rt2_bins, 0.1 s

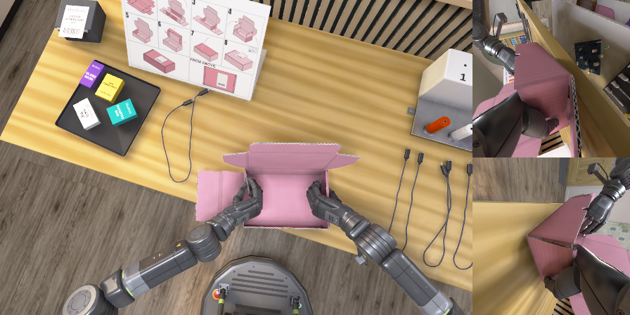R 514 -108 897, 78 -6 -63, -8 98 -19, 9, tips 16 38 122, 20 63 124, 4 61 124, -12 61 121, -28 61 109. L 499 112 899, 88 7 -48, -6 100 3, 0, tips 17 -39 124, 21 -51 126, 5 -49 124, -12 -47 121, -28 -49 109. Base. Camera 365 120 1823, 23 4 -97, 13 -99 -1

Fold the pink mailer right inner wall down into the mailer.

0 129 128 127 128 127 128 214 128 128 128 128 128 128 128 127 128 128 127 128 128 127 128 128 128 128 128 128 128 255 128 128 128 128 128 128 127 125 130 128 128 128 128 128 128 128 128 128
